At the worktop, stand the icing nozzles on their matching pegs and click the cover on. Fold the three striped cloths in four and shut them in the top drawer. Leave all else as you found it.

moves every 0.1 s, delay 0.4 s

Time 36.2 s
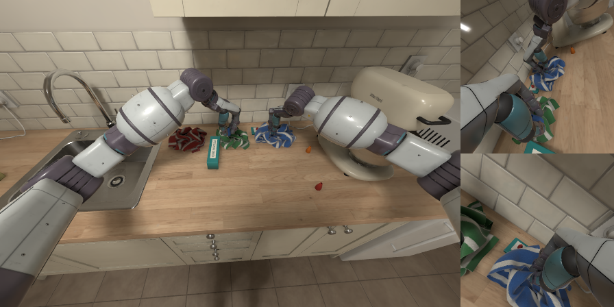C544 R559615418500600505493495600000t522546654i531562655m506556653e636570303 L501600393499600500423500437012t522459653i531428655m506427655e393581314 E495545

R500480498504500500500e506491497
R500482499504500501500
R500484499504500501500
R500488499
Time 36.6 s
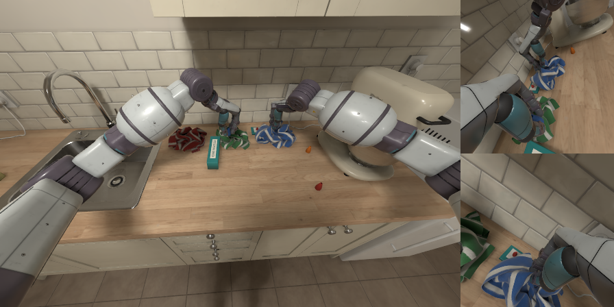C544 R559605418499599512493488599000t522546654i531562655m506556653e639567301 L501600393499600500423500437012t522459653i531428655m506427655e393581314 E495545

R501490500502500500500
R500495500
hold
hold
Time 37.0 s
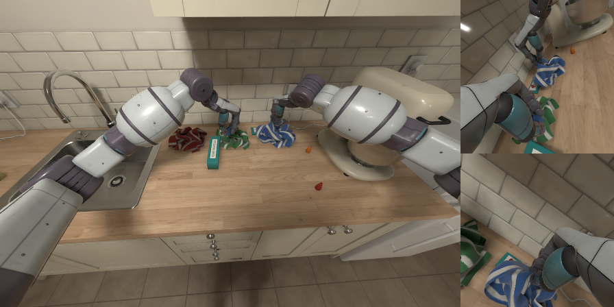C544 R559599418499599517493483598000t522546654i531562655m506556653e641564300 L501600393499600500423500437012t522459653i531428655m506427655e393581314 E495545

hold
hold
hold
hold
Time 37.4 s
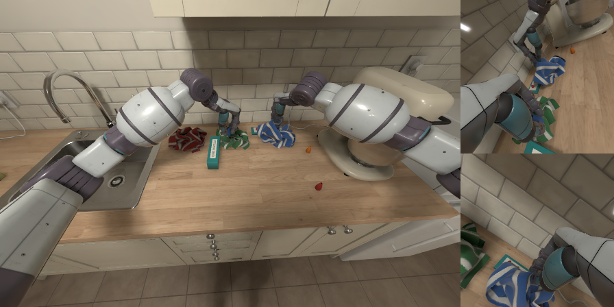C544 R559597418499598518493482598000t522546654i531562655m506556653e641564300 L501600393499600500423500437012t522459653i531428655m506427655e393581314 E495545

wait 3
R500499500
R500493499503500500500
R500487498506499501500
R500480497508498501500
R500476496510497502500
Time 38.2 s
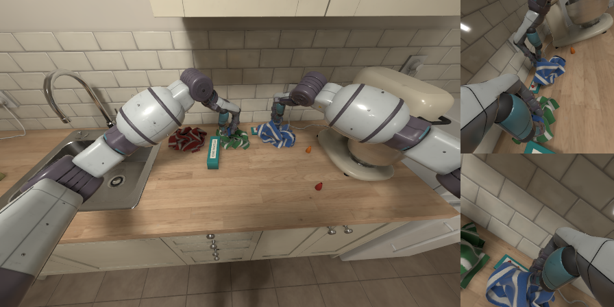C544 R559597418499598518493482598000t522546654i531562655m506556653e641564300 L501600393499600500423500437012t522459653i531428655m506427655e393581314 E495545

R500473495512497502500
R499474495512497502500
R498474495512497502500
R499475495512497502500
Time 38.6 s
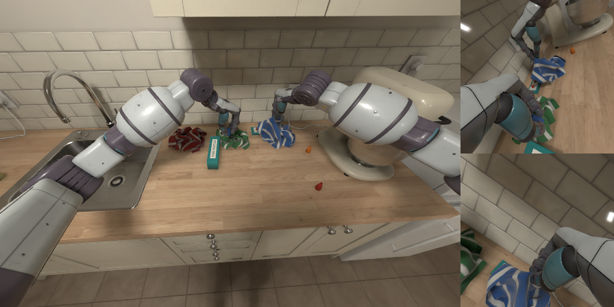C544 R559589417497596529491471595000t522546654i531562655m506556653e644563296 L501600393499600500423500437012t522459653i531428655m506427655e393581314 E495545

R499475495511497502500
R499474495511496502500
R499475495510495503500
R499475494510495503500
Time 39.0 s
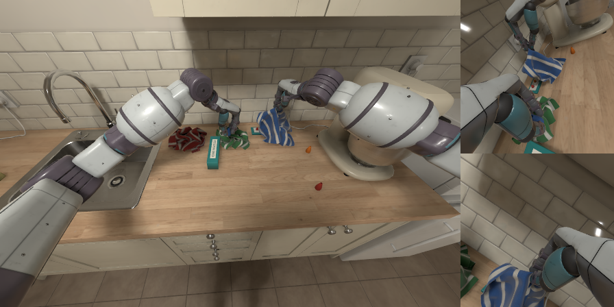C544 R558578416494589545488455588000t522546654i531562655m506556653e649562291 L501600393499600500423500437012t522459653i531428655m506427655e393581314 E495545

R499474494510495503500
R497475494509495503500
R498475494509495503500
R498475494509495503500
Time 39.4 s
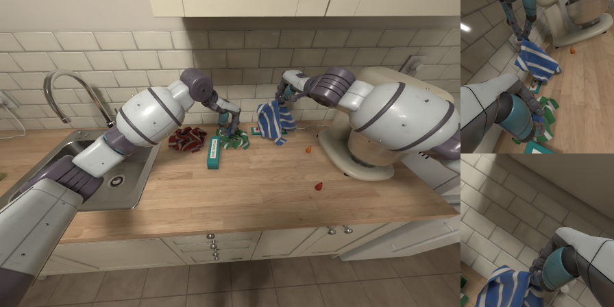C544 R557567414488581557484441579000t522546654i531562655m506556653e652561286 L501600393499600500423500437012t522459653i531428655m506427655e393581314 E495545

R497477494509496503500
R498479494508496502500e505497493
R498485495506497502500e504497494
R499489497505498502500
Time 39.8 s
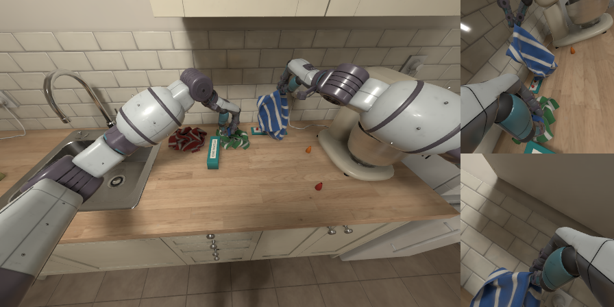C544 R556556412481572566481431570000t522546654i531562655m506556652e655560282 L501600393499600500423500437012t522459653i531428655m506427655e393581314 E495545

R499494499
R499499500501499500500
hold
R500500500
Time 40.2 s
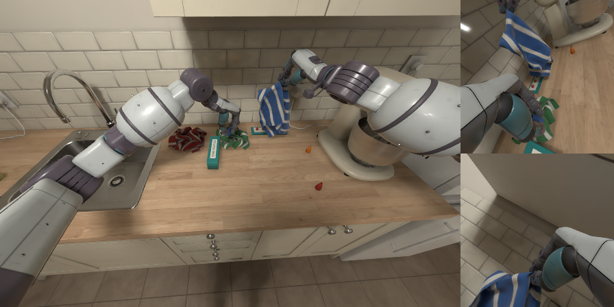C544 R555548410476565572480424562000t522546654i531561655m506556652e656559279 L501599393499600500423500437012t522459653i531428655m506427655e393581314 E495545

hold
hold
hold
hold
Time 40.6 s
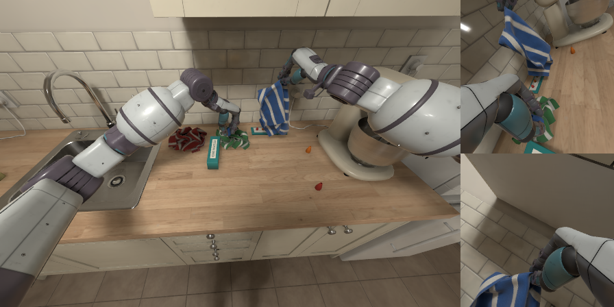C544 R555548410475565572479424561000t521546654i531561655m506556652e656559279 L501600393499600500423500437012t522459653i531428655m506427655e393581314 E495545

hold
hold
hold
hold
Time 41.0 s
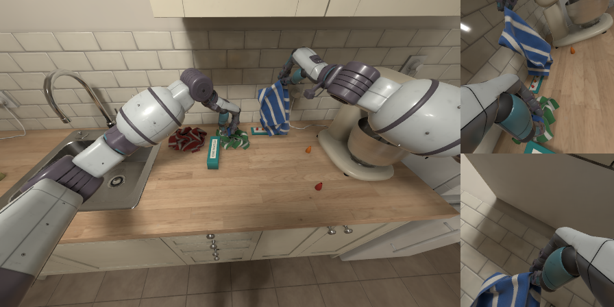C544 R555548410475564572479424561000t521546654i531561655m506556652e656559279 L501600393499600500423500437012t522459653i531428655m506427655e393581314 E495545

hold
hold
hold
hold
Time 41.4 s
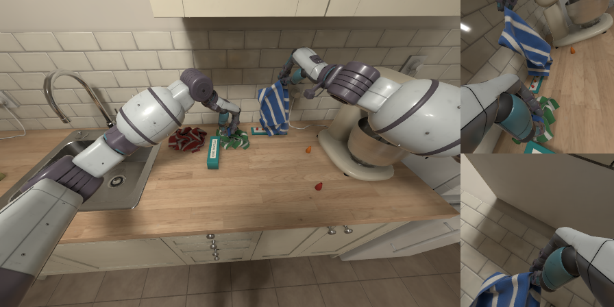C544 R555548410475564572479424561000t521546654i531561655m506556652e656559279 L501600393499600500423500437012t522459653i531428655m506427655e393581314 E495545

hold
hold
hold
hold
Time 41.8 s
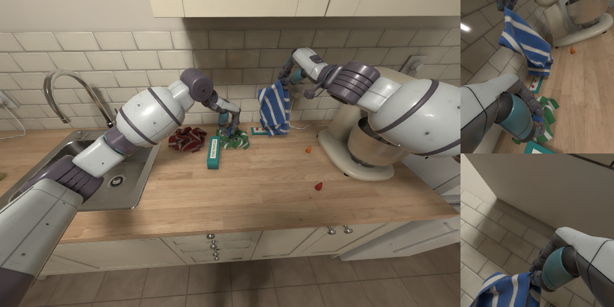C544 R555548410475564572479424561000t521546654i531561655m506556652e656559279 L501600393499600500423500437012t522459653i531428655m506427655e393581314 E495545

hold
hold
Lt503486496m500502500
hold
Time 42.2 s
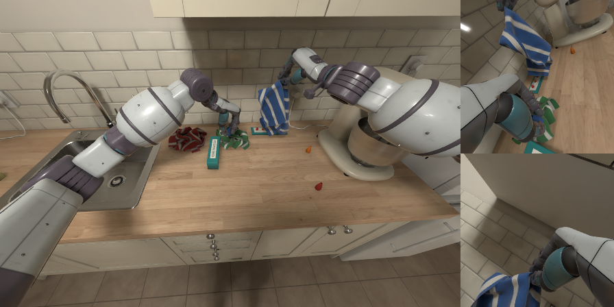C544 R555548410475564572479424561000t521546654i531561655m506556652e656559279 L501600393499600500423500437012t522459653i531428655m506427655e393581314 E495545

hold
hold
hold
R499500490500499500500
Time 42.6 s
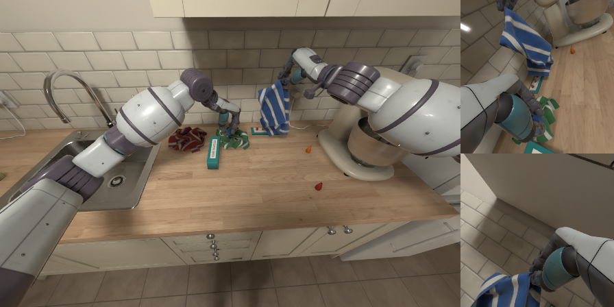C544 R555548410475564572479424561000t521546654i531561655m506556652e656559279 L501600393499600500423500437012t522459653i531428655m506426655e393581314 E495545

R497500480500497500500
R496499469499496500500
R496499462499495500500
R496500458499494500500
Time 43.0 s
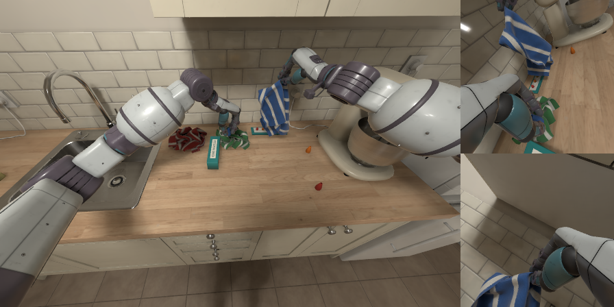C544 R554548409475565572479424561000t521546654i531561655m506556652e657559278 L501600393499600500423500437012t522459653i531428655m506426656e393581314 E495545

R496500458499494500500
R496500460499494499500
R497500461498494499500
R498500461498493499500
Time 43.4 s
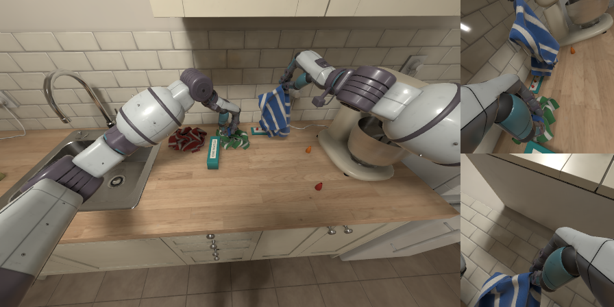C544 R552548394470565570475424560000t521546654i531561655m506556652e662555268 L501600393499600500423500437012t522459653i531428655m506426656e393581314 E495545

R499500460497492499500
R500504457495490497500 Lt502487496m500503498
R502508456493488495500
R502513456492487494500
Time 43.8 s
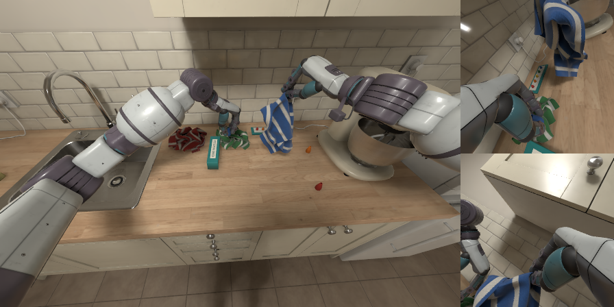C544 R550548377466567566469425559000t521546654i531561655m506556652e668547256 L501600393499600500423500437012t522459653i531428655m506426656e393581314 E495545

R502516460492487495500
R500518469492488495500
R499519479493488495500
R493520487494491496500
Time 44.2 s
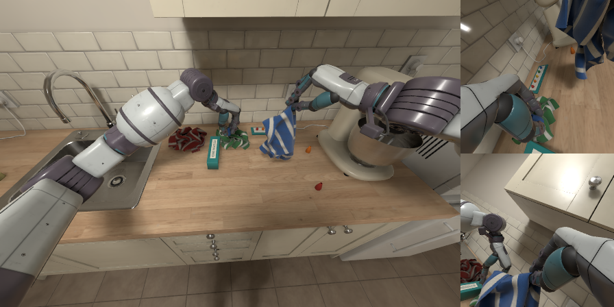C544 R550551358461574554455433559000t521546654i531561655m506556652e671536241 L501600393499600500423500437011t522459653i531428655m505427655e393581314 E495545

R488522493496494497500
R480524495497496498500
R474526495498497498500
R468527495498497498500
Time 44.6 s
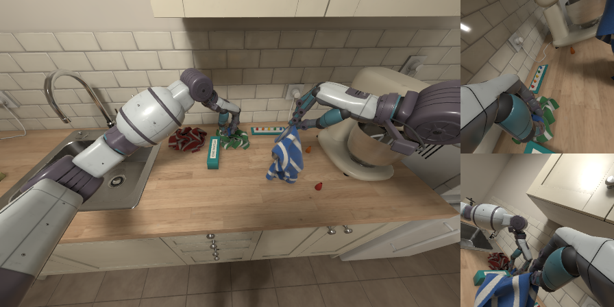C544 R549559348459581542442441557000t521546654i531561655m506556652e672531235 L501600393499600500423500437011t522459653i531428655m505427655e393581314 E495545

R465528495498497498500
R463529495498497498500e489533537
R462529495499497498500
R463527496499497498500
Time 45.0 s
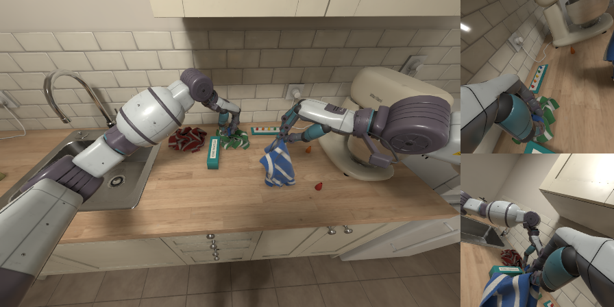C544 R540569345459584537438445556000t521546654i531561655m506556652e671538242 L501600393499600500423500437011t522459653i531428655m505427655e393581314 E495545

R464528495498497498500
R466527495499497499500
R468527496499498498500
R469526496499498498500
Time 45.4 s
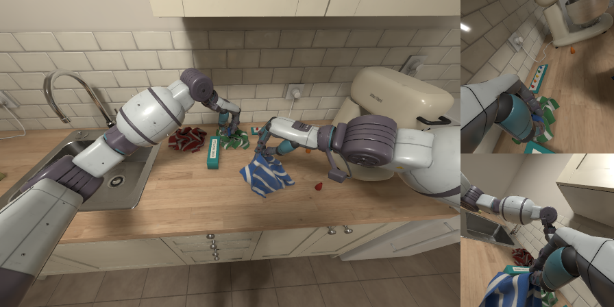C544 R524581343460586533434448554000t521546654i531561655m506556652e666552258 L501600393499600500423500437011t522459653i531428655m505427655e393581314 E495545

R469526496499498498500
R468526496499498498500
R468525496
R469526496499499498500
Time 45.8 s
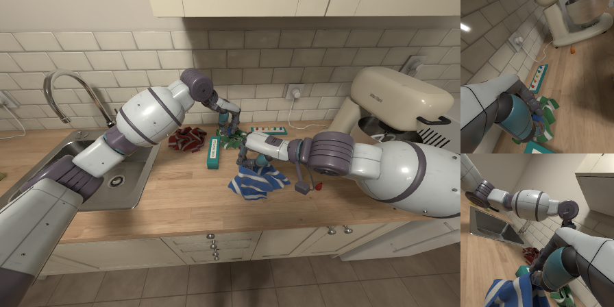C544 R509594342461588529430452553000t521546654i531561655m506556652e656572274 L501600393499600500423500437011t522459653i531428655m505427655e393581314 E495545

R469526496499498498500
R470524496499498498500
R473522497499499499500
R479517497499499499500
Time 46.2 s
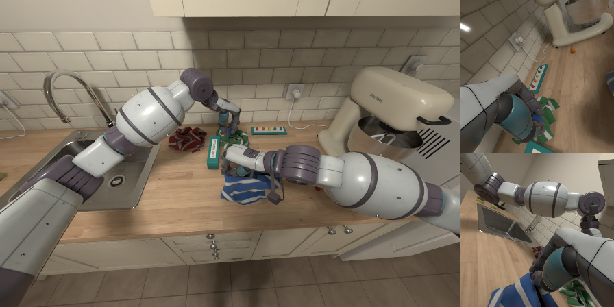C544 R495606340463589527428454552000t521546654i531561655m506556652e644586283 L501600393499600500423500437011t522459653i531428655m505427655e393581314 E495545

R485512498
R492506499
R497503499
hold
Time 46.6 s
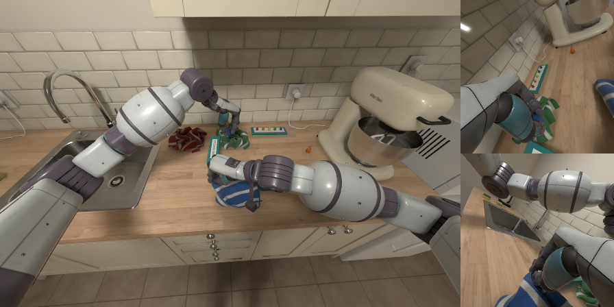C544 R484615339464590524426457551000t521546654i531561655m506556652e634597288 L501600393499600500423500437011t522459653i531428655m505427655e394581314 E495545

R500500500
Ri497480491m500496497
Rt503522491i498488495m500503499
Rt502500497i499510500m499520502
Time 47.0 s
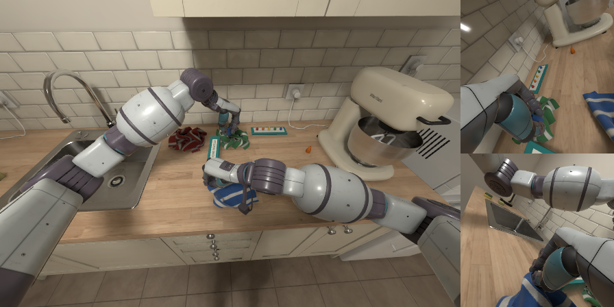C544 R482617339465590524425457551000t521546654i531561655m506556652e632599289 L501600393499600500423500437011t522459653i531428655m505427655e393581314 E495545

Rt501480500i499527501m500533503
Rt502474500i499528500m500528502
Rt501475501i499524499m500518500
Rt500489500i500511499m500509500
Rm500505500 Li499510496
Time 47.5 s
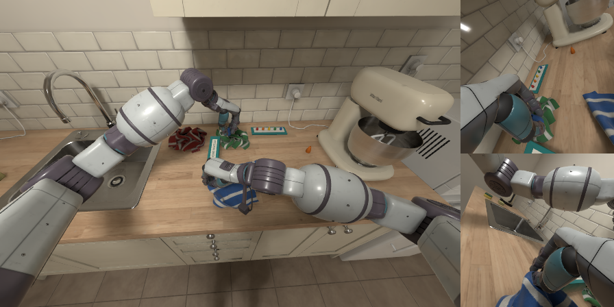C544 R482617339465590524425457551006t521545652i531570655m505573654e632599289 L501600393499600500423500437011t522459653i531428655m505427655e393581314 E495545

Ri500501500
hold
hold
hold
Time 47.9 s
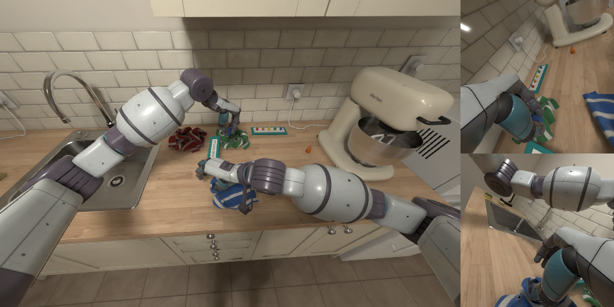C544 R482617339464590524425457551050t522522653i530593654m506592655e632599289 L501600393499600500423500437011t522459653i531428655m505427655e393581314 E495545

R498491501499500497500
R495481502497501495500
R495472504496502494500e486481530
R498470506495503493500
R505470508495503493500
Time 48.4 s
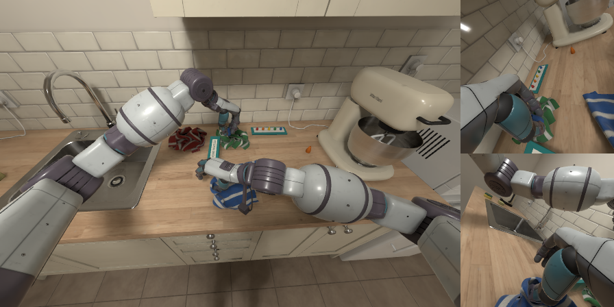C544 R482617339464590524425457551050t522522653i530593654m506593654e632599289 L501600393499600500423500437011t522459653i531428655m505427655e393581314 E495545

R512473509495503494500
R521476510496503494500
R529478512496503494500
R534482512496503495500
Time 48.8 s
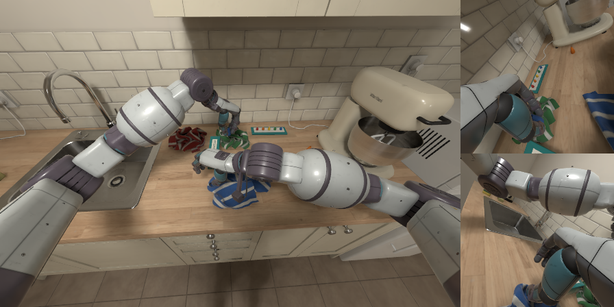C544 R481607340472594520424466555051t521522653i530593654m506593654e627592299 L501600393499600500423500437011t522459653i531428655m505427655e394581314 E495545

R535486512497503496500
R530491510497502496500
R523495508498502497500
R512498504
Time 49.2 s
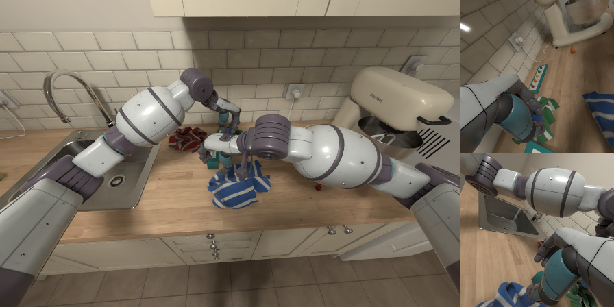C544 R491596345482597514424477561051t521522653i530593654m506593654e632579303 L501600393499600500423500437011t522459653i531428655m505427655e393581314 E495545

hold
R500500500
hold
R502500500t500502500i500499500m500499500
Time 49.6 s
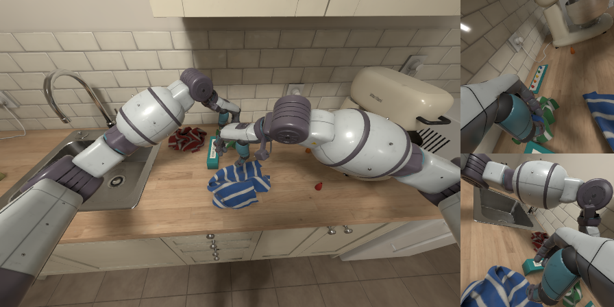C544 R503592348487598512425483564051t521522653i530593654m506593654e638573299 L501600393499600500423500437011t522459653i531428655m505427655e393581314 E495545

R512501500499502499500t500505500i500498500 L501499501500499500500
R524501500499505499500t500501500i500499500 L503498503500498500500
R536502500498508499500t500505500i500497500m500498500 L507498505500498500500
R545503499498510499500t500498500i500500501m500499500 L511498506500497500500
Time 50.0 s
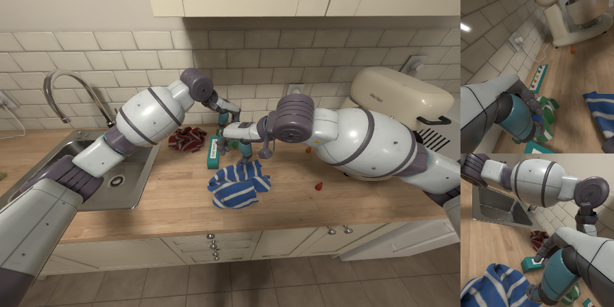C544 R504592348487598511425483564051t521522653i530593654m506593654e638573299 L501600393499600500423500437011t522459653i531428655m505427655e393581314 E495545

R548504499498511498500m500501500 L513498508500496500500
R547504499498511498500i500501500m500501500 L515499509500496500500
R545504499498511498500 L517500510500497500500
R544504499498511498500 L519500511501497500500
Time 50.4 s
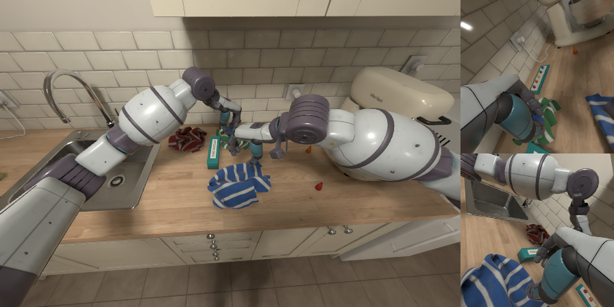C544 R518593348490599510432485572044t522526653i530591655m506591654e648569289 L503599395500600500425500434011t522459653i531428655m505427655e396581316 E495545

R542505498497511498500 L520500512501496500500
R541505498497510498500 L522500512500495500500
R539505498498508498500 L524500514500494500500
R538505498498507498500 L527501515501493500500
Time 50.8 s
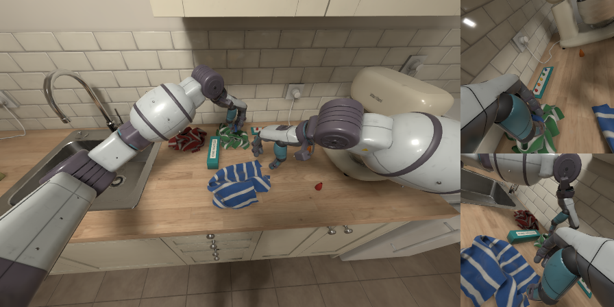C544 R535594347493599509443488581048t521523653i530592655m506592654e657563277 L509599398500600500428500431011t522459653i531428655m505427655e401580318 E495545

R537507498498506499500 L531503515501492500500
R536507498498506499500 L534505517501492500500e533495511
R535507497498506499500 L539506519501492500500e538493512
R534508497498506499500 L542506520501492500500e543493511
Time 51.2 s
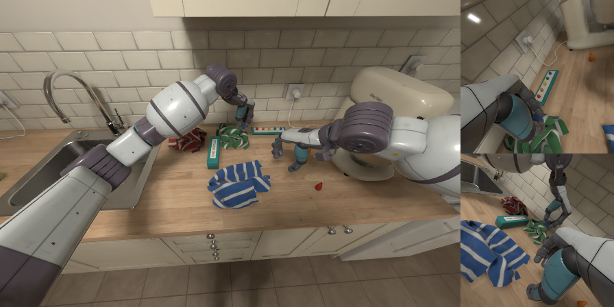C544 R554597345497600506455493589048t521523653i530592655m506592654e666552259 L520599405500600499434499425011t522459653i531428655m505427655e414579324 E495545

R533508497498505499500 L545508521501492500500e548494510
R532508497498505499500 L547509522501492500500e551492508
R529508496498506499500 L546509521501493500500e550489507
R524507496498505499500 L543508519502494500500e543478508
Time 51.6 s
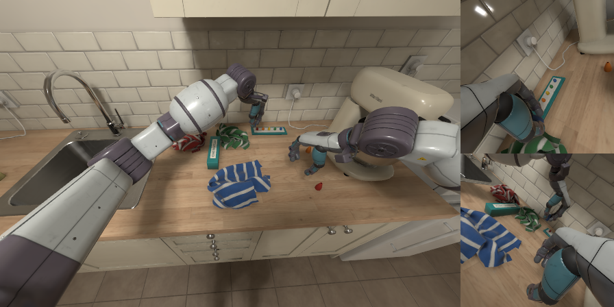C544 R569600344499600503463496593048t521523653i530592655m506592654e670542246 L536601412500600499444499417011t522459653i531428655m505427655e430577329 E495545

R517506497499504499500 L534507516502495500500e531473507
R512504498 L524503512502496499500e522476506
R506502499499501500500 L512502507e511488503
L504501502501499499500
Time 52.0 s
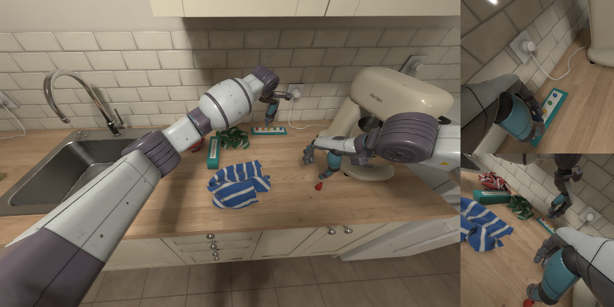C544 R581603342500600500470500596048t521523653i530592655m506592654e672535237 L555605420499600499452499412011t522459653i531428655m505427655e451571332 E495545

hold
hold
L506501504e507491502
L514503508e516483503
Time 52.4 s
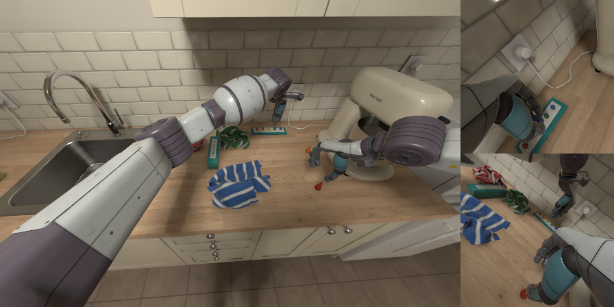C544 R584605341500600499472501596048t521523653i530592655m506592654e672533235 L562606424500600500456500410011t522459653i531428655m505427655e458564333 E495545

L520505511e525480502
L522508512e530482500
L520508512e530483499
L516509511e527487498
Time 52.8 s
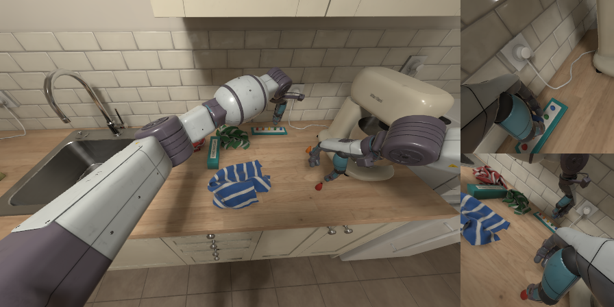C544 R584604341500600499472501596048t521523653i530592655m506592654e672533235 L565607425500600500456500410011t522459653i531428655m505427655e461561333 E495545

L511510509e522495497
L508510506
L506511504
L503511503
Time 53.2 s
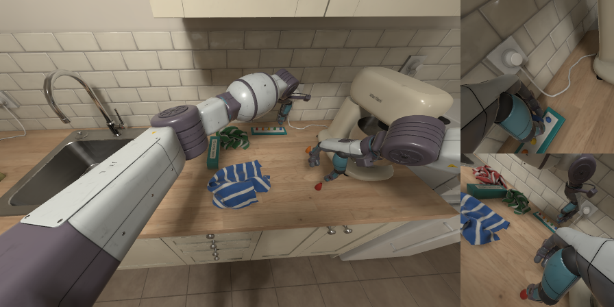C544 R584605341500600499472501596048t521523653i530592655m506592654e672533235 L573610430500600500456500410011t522459653i531428655m505427655e473554332 E495545

L502510501
L500506501
L500503501
hold
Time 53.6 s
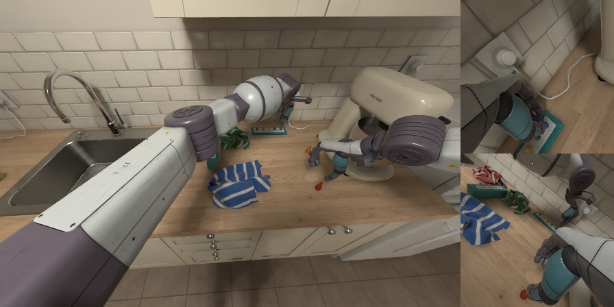C544 R584605341500600499472501596048t521523653i530592655m506592654e672533235 L576615432500600500456500410011t522459653i531428655m505427655e479555331 E495545

hold
hold
L500502500
L500504500
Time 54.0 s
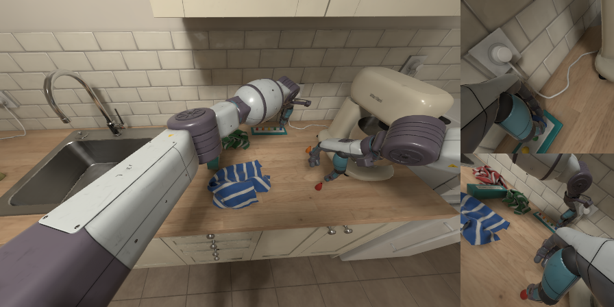C544 R584605341500600499472501596048t521523653i530592655m506592654e672533235 L576617432500600500456500410011t522459653i531428655m505427655e480556330 E495545

L500506499
L500507499
L500507500
L500507500
L500507500t501487496m501503499
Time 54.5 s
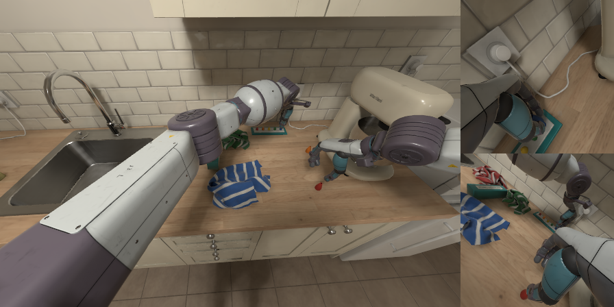C544 R584605341500600499472501596048t521523653i530592655m506592654e672533235 L576618432500600500456500410011t522459653i531428655m505427655e480557330 E495545

L500506500
L500504500
L500503500
L500502500
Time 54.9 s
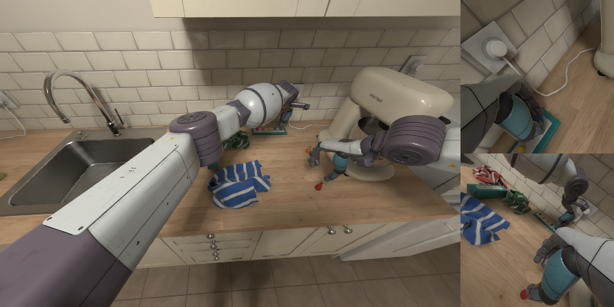C544 R584605341500600499472501596048t521523653i530592655m506592654e672533235 L576621432500600500456500410011t522459653i531428655m505427655e480558330 E495545

hold
hold
L500500500499500501500t501494498i499505498m500502499
Lt500500501i500501500m500501500
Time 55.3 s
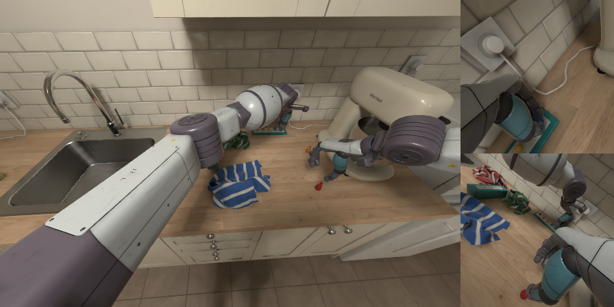C544 R584605341500600499472501596048t521523653i530592655m506592654e672533235 L576623432500600500456500410011t521459653i531428655m506426655e481559330 E495545

L501500500500500500500t500501500i500499500m500499500
hold
R500500500 Lt500500499i500499500m500498500
Li500499500m500498500
Lt500505500i500494500m500494500
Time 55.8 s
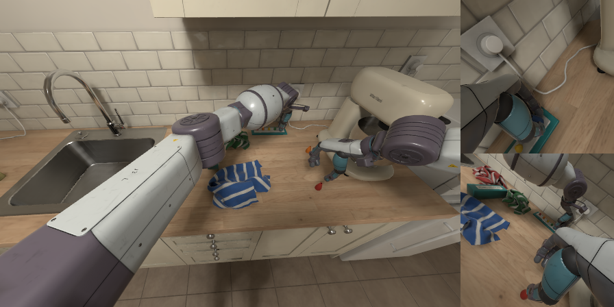C544 R584605341500600499472501596048t521523653i530592655m506592654e672533235 L576623432500600500456500410014t521461654i531427655m506426655e482559329 E495545

Lt501509500i500489499m500490499
Lt501509500i499488499m500491499
Lt501505500i499493500
Lt500501500
